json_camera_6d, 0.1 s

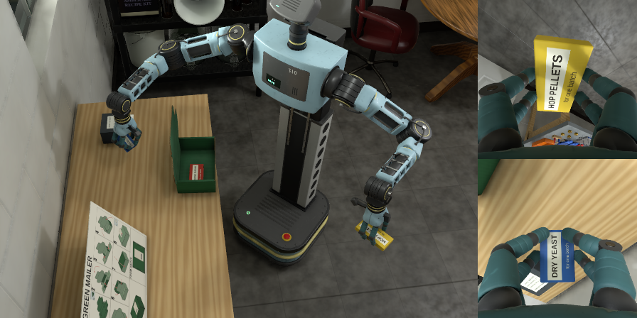R -436 -64 1915, -1 64 77, -68 57 -47, 14, tips 19 -17 128, 19 13 128, -19 30 131, -19 -31 131. L 466 253 1661, 14 72 68, 65 -59 48, 53, tips 18 36 131, 19 -33 131, -19 -37 131, -19 33 131. Base. Camera 2395, 1 -64 -77
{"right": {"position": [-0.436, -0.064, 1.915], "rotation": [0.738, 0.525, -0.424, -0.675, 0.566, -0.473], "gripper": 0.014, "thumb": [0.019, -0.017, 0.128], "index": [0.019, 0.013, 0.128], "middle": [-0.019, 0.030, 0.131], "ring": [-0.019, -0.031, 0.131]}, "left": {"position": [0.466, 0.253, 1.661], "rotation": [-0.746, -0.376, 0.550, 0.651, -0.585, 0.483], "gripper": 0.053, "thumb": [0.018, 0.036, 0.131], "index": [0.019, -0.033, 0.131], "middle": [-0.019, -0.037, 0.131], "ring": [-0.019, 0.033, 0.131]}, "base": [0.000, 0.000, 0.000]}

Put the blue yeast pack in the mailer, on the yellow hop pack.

{"right": {"position": [-0.436, -0.064, 1.916], "rotation": [0.738, 0.525, -0.424, -0.675, 0.566, -0.473], "gripper": 0.014, "thumb": [0.019, -0.017, 0.128], "index": [0.019, 0.013, 0.127], "middle": [-0.019, 0.014, 0.127], "ring": [-0.019, -0.015, 0.127]}, "left": {"position": [0.465, 0.252, 1.661], "rotation": [-0.746, -0.376, 0.550, 0.651, -0.585, 0.484], "gripper": 0.038, "thumb": [0.018, 0.029, 0.130], "index": [0.019, -0.022, 0.129], "middle": [-0.019, -0.023, 0.129], "ring": [-0.019, 0.023, 0.129]}, "base": [0.000, 0.002, -0.010]}
